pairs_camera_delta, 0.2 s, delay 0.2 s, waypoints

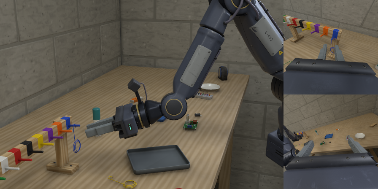R 634 -252 1301, -96 16 21, 20 -5 98, 110. L -132 93 928, -96 28 6, -3 -30 95, 24. Camera 491, -1 -95 -30

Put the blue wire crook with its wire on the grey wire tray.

R: position x=+0 y=+0 z=+0 | L: position x=-20 y=+6 z=+2
